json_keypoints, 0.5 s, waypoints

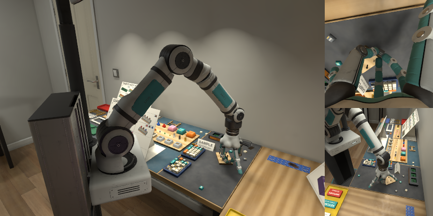R 609 74 51, 0 0 -100, -88 47 0, 13, tips 0 -13 147, 109 -35 133, 9 13 147, -9 13 146, -109 -36 132. Base. Camera 55 -645 644, 26 90 -34, 96 -28 -2
{"arm": {"points": [609.3, 74.2, 171.2, 624.1, 66.3, 51.2, 594.6, 82.0, 51.2], "thumb": [0.0, -13.2, 146.5], "index": [108.8, -35.0, 133.0], "middle": [8.6, 12.6, 146.6], "ring": [-9.3, 12.6, 145.7], "little": [-108.9, -35.7, 131.9]}, "base": [0.0, 0.0, 0.000]}

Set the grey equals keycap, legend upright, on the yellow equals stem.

{"arm": {"points": [587.0, 86.4, 186.2, 595.8, 72.8, 66.3, 577.8, 99.3, 66.2], "thumb": [0.0, -12.9, 146.8], "index": [110.2, -35.9, 131.8], "middle": [7.8, 10.8, 146.8], "ring": [-9.4, 12.7, 145.7], "little": [-109.5, -35.6, 131.7]}, "base": [-0.4, 0.4, 0.000]}
